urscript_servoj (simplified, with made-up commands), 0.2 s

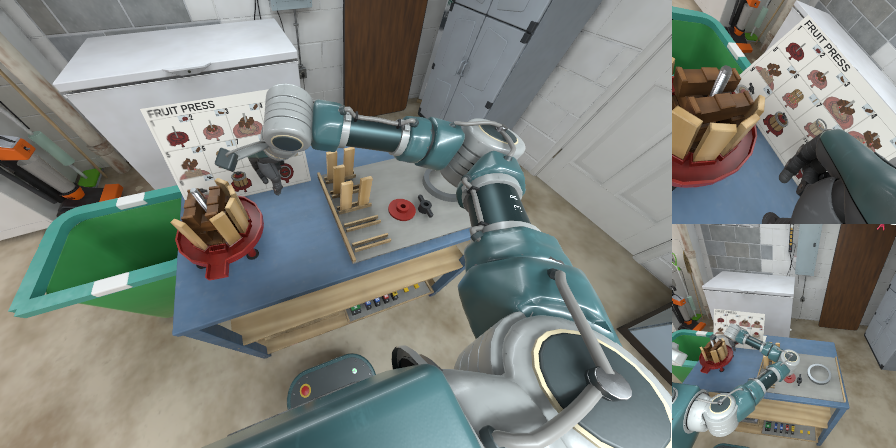R joints 81 37 -74 114 59 -78 50, 526 1 212, 0 0 -100, 90 43 0, 20, tips 15 23 124, 15 71 125, 7 44 74, -10 41 65, -21 39 59. Torso joints 710. Base. Head -18 55. Camera 122 -26 590, 54 -18 -82, -32 -95 0
servoj([1.4115, 0.6467, -1.2947, 1.9947, 1.0338, -1.3652, 0.8805])
rq_move(202)
set_thumb([0.015, 0.023, 0.124])
set_index([0.015, 0.071, 0.125])
set_middle([0.007, 0.044, 0.074])
set_ring([-0.010, 0.041, 0.065])
set_little([-0.021, 0.039, 0.059])
set_torso([0.710])
set_base([0.000, 0.000, 0.0000])
set_head([-0.3223, 0.9617])

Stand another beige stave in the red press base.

servoj([1.3744, 0.8078, -1.2753, 2.0379, 1.0269, -1.3516, 0.8784])
set_thumb([0.015, 0.022, 0.124])
set_torso([0.712])
set_base([0.000, 0.000, -0.0003])
set_head([-0.3206, 0.9612])
